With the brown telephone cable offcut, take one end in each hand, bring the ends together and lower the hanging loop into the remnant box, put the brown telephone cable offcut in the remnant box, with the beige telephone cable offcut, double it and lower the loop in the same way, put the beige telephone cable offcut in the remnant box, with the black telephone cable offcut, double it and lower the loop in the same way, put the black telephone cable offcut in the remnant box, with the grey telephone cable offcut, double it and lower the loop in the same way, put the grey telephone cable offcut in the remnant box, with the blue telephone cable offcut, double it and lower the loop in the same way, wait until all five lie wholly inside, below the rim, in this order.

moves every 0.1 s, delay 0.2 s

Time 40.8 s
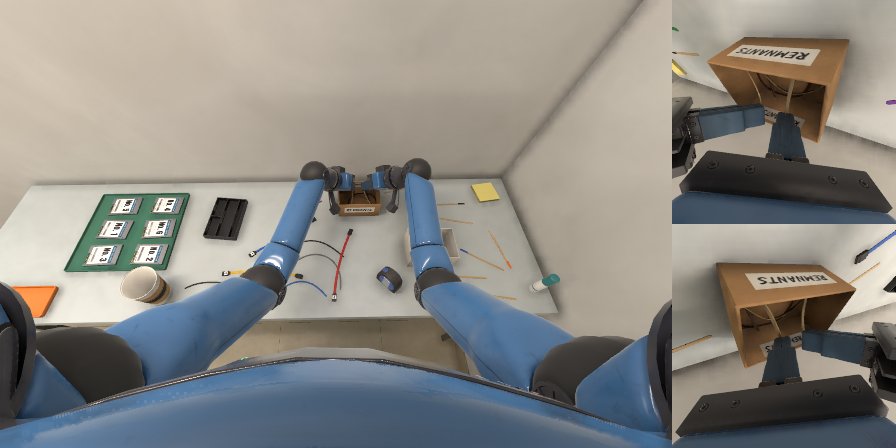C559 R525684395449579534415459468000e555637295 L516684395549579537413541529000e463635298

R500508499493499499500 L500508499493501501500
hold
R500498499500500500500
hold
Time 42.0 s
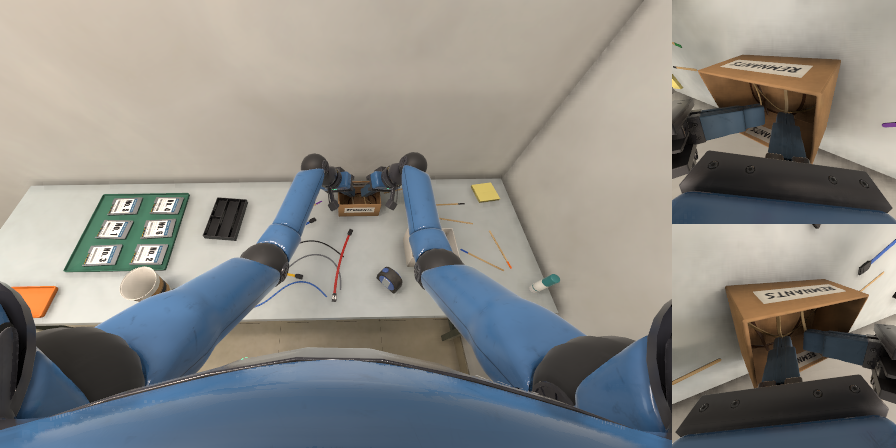C559 R525688395450583524414456473000e555633301 L516688395550583526414544525000e464630303

R500500499500500500513 L500500500500500500513
hold
L500499499
hold
hold
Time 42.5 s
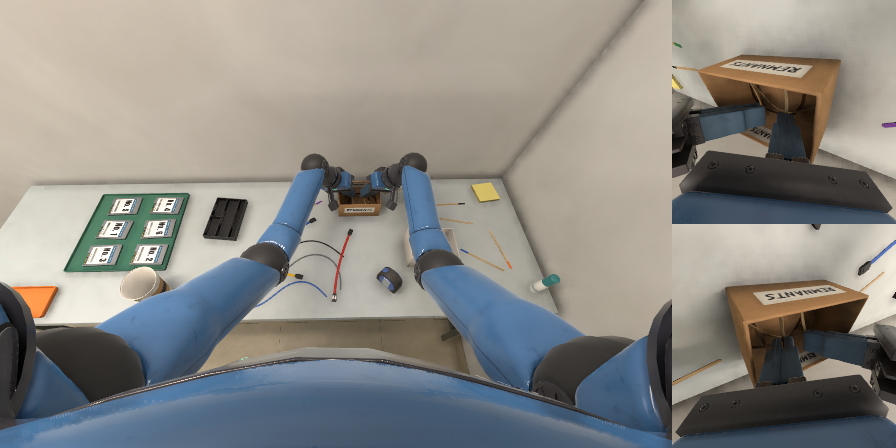C559 R525688394450583524414456473014e555633300 L516688395550583526414544525006e464630303

L501499500500501499500
R499498500500499503500 L501498500500501497500
R499495500500499507500 L500495500500502493500
R501491500499498512500 L499491499499503487500
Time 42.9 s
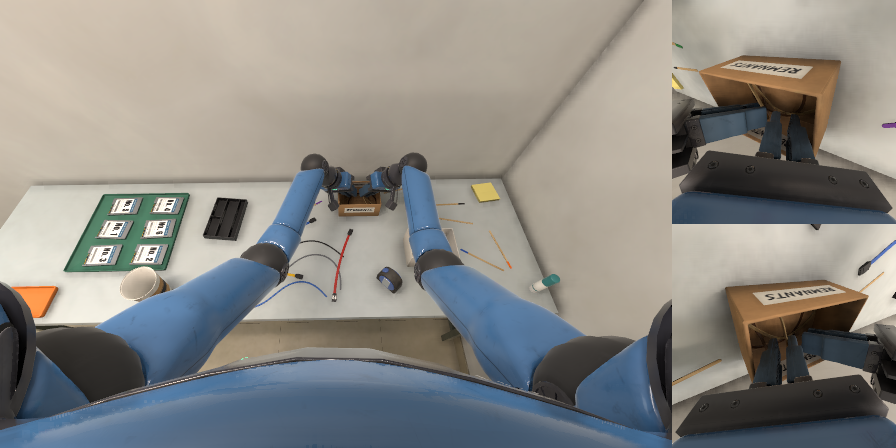C559 R525688394449583524415455473013e555633301 L516688394551582525414545526013e464630303

R501487499499496516506 L499487499499504483506
R501483499499496516500 L499484499499504485500
R502480499499498512514 L498480499499502489514
R504477499498501504500 L496476500498499496500
